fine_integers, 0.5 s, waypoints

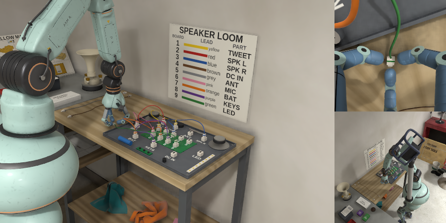R 374 103 9, 3 8 -100, -65 76 4, 23, tips 0 -19 132, 17 10 132, -17 10 133. Base. Camera -412 -900 603, 69 61 -39, 67 -74 2
37390,10295,915,-10614,29005,945,2311,0,-1926,13245,1734,998,13235,-1677,974,13279,0,0,0

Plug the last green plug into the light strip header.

37278,10287,331,-10359,29091,938,2351,0,-1943,13251,1816,1025,13315,-1683,989,13273,-1,10,3
